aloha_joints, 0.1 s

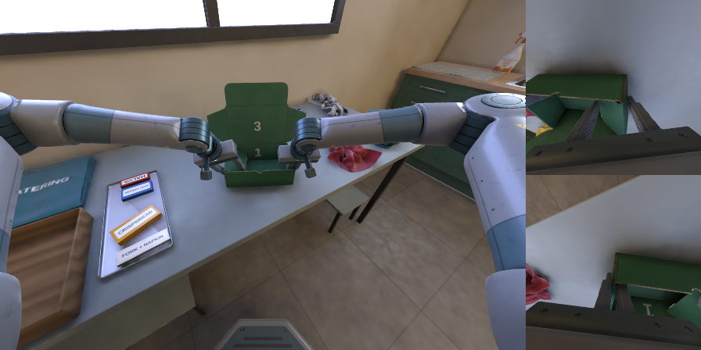R joints 99 31 -105 113 -116 73 -96, 661 -110 39, 48 2 -88, -6 100 -1, 9. L joints 103 39 -108 119 -116 61 -82, 643 117 57, 49 -20 -85, -7 96 -27, 65. Torso joints 568. Base. Head 0 43. Camera 136 1 499, 73 0 -68, 0 -100 0
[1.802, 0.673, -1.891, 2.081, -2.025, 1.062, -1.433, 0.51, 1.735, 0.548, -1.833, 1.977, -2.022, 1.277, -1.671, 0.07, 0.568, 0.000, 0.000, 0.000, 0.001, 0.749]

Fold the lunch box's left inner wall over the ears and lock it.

[1.822, 0.611, -1.926, 2.059, -2.009, 1.145, -1.456, 0.43, 1.722, 0.546, -1.841, 1.972, -2.032, 1.269, -1.671, 0.00, 0.568, 0.000, 0.000, 0.001, 0.000, 0.749]
